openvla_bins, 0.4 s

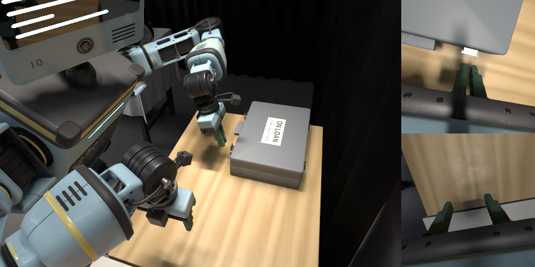R -59 192 610, 12 64 75, 95 16 -29, 61. L 69 24 887, 35 78 51, -34 62 -71, 8. Base. Camera 667, -7 -77 -63

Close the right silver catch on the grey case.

128 128 128 128 128 128 140 115 67 120 135 114 145 160 128 128 128
